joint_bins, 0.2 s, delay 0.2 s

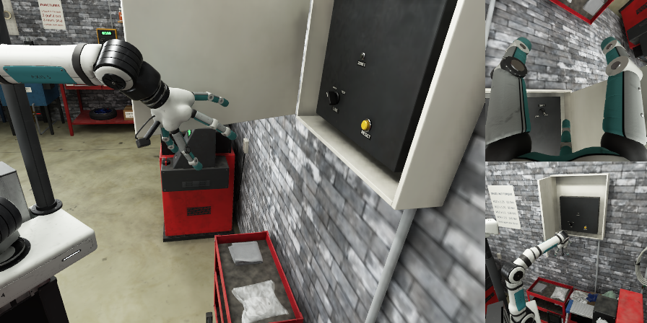R joints -27 -5 91 39 65 -91, 468 367 1550, 16 72 -68, -40 68 62, 158, tips 0 -90 147, 86 -28 146, 52 72 147, -53 73 147, -85 -28 147. Torso joints 836. Camera 930 -168 1823, -48 76 -44, 83 56 5

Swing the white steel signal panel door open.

108 123 131 112 115 141 255 128 128 128 128 128 128 128 128 128 128 128 128 128 128 128 128
